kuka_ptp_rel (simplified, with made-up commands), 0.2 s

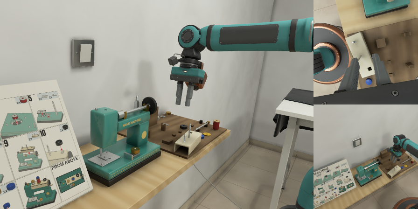R joints -5 -16 112 13 87 89, 478 89 173, -8 22 -97, 99 11 -6, 26. Base. Camera -19 846 405, 61 -75 -27, -76 -65 7

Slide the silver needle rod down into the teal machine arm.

PTP_REL {A1 7.56, A2 0.15, A3 1.79, A4 2.38, A5 -0.03, A6 -8.00}
